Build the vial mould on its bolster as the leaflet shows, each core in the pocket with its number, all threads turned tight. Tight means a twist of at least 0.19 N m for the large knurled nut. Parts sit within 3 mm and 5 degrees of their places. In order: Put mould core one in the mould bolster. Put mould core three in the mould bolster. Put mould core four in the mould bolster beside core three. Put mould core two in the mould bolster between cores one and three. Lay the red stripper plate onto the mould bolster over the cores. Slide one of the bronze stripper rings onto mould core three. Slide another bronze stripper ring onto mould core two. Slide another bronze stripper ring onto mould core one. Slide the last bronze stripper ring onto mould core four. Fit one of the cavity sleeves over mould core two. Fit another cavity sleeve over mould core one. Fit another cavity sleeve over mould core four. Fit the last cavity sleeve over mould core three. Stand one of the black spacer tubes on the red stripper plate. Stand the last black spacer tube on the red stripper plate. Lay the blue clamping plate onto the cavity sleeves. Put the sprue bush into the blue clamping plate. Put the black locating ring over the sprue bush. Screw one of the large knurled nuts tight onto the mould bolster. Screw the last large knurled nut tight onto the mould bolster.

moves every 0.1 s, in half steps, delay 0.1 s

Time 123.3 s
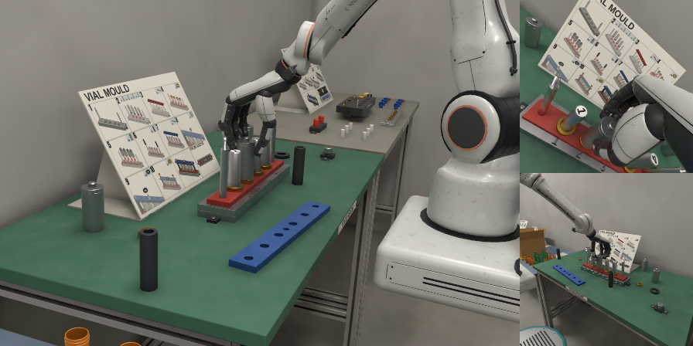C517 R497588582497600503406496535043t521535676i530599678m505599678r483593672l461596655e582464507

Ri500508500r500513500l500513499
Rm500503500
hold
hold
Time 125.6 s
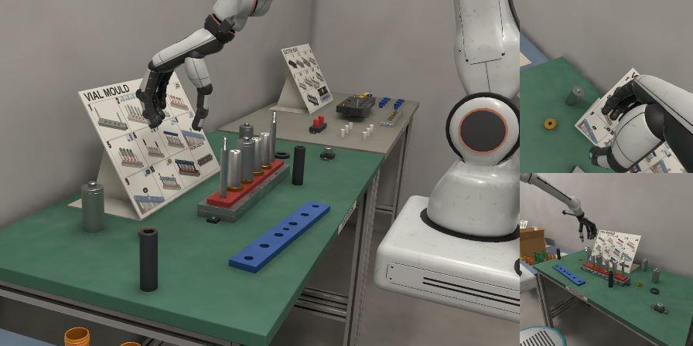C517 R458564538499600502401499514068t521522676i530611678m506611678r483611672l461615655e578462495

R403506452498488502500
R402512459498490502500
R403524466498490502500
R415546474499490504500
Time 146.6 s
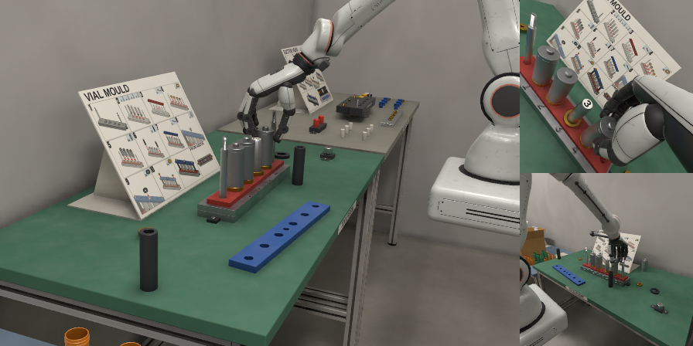C517 R509587614497600502400497500041t522537676i530599678m505599679r483594673l461597655e618464578

Ri500511500m501510499r500514500l501513500
Ri500504500l500507500
Rt500498501l500503500
hold
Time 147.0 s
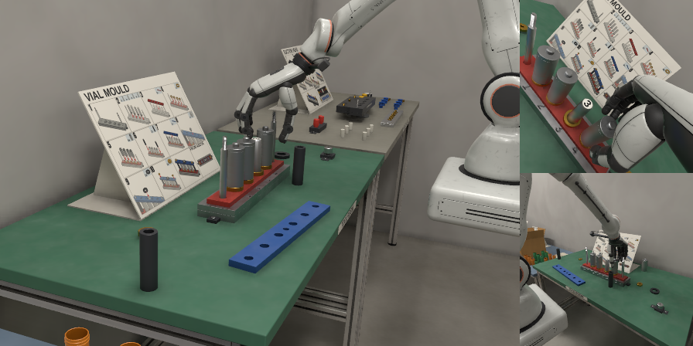C517 R509587614497600502400497500067t521523676i530612678m506611678r483611673l461614655e618464578

hold
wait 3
R502486500
R502464500
R496440511500502500500
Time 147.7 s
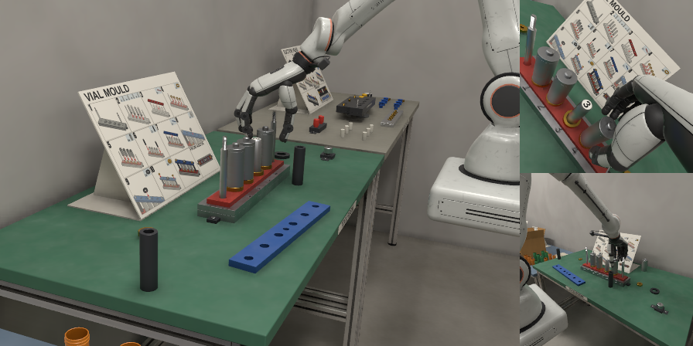C517 R509585614497600502400497500068t521522677i530611678m506612678r482611673l461615655e619464578

R489426527500504500500
R478420545500506500500
R473426557500508498500
R462448567498512498500
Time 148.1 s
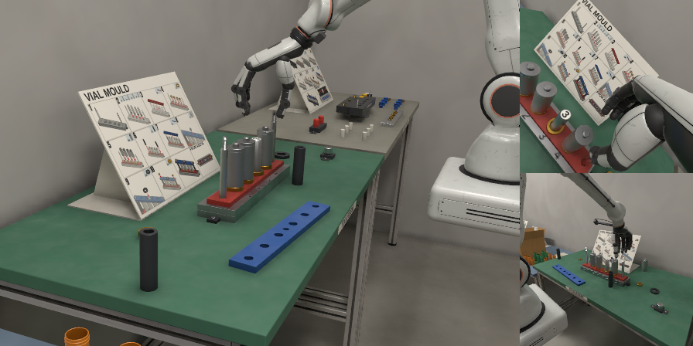C517 R506570621497600502400497504068t521522677i530611678m506612678r483612673l461615655e622462577

R450474577500514500500
R444504578500514500500
R439524573500512500500
R434534568500512502500
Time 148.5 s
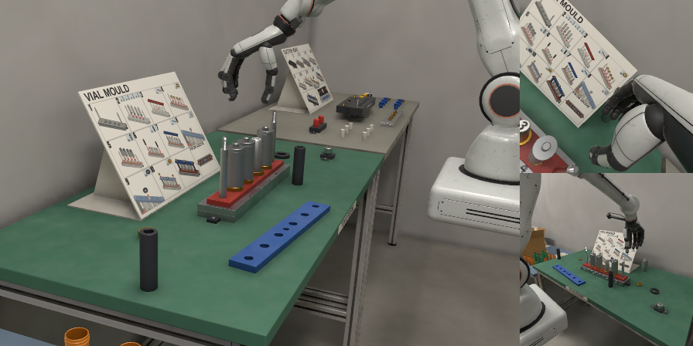C517 R495566637499600501401499513068t521522677i530611678m506612678r483612673l461615655e613466584

R431536561502514502500
R427536555502514502500
R422536550503514504500
R418536547503514504500
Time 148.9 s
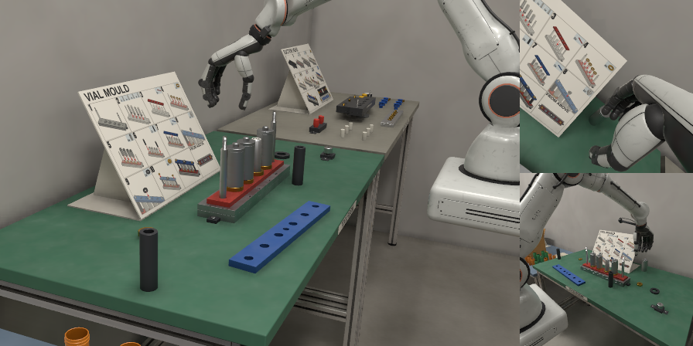C517 R479574650500600500403500523068t521522677i530611678m506612678r483612673l461615655e598477594

R418534539503512504500
R422536530503512504500
R435536521503510504500
R452532514503506504500
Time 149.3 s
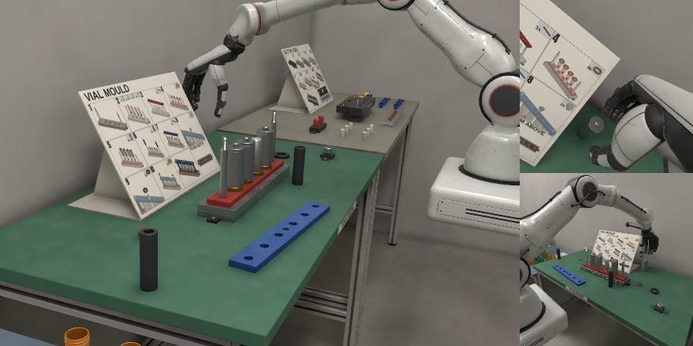C517 R462582659501600500405501532068t521522677i530611678m506612678r483612673l461615655e583493601

R471528508
R486518501501502504500
R496508499
hold
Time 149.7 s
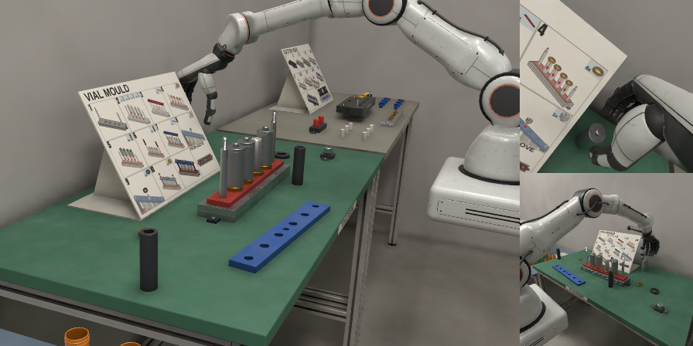C517 R456588660500600500406500535068t521522677i530611678m506612678r483612673l461615655e577502603

hold
R502516500t500504500i500497500m500498500r500497500l500497500
R500534500t500509500i500492500m500492500r500492500l500491500
R502546498502500500500t500512500i500488500m500489500r500488500l500488500
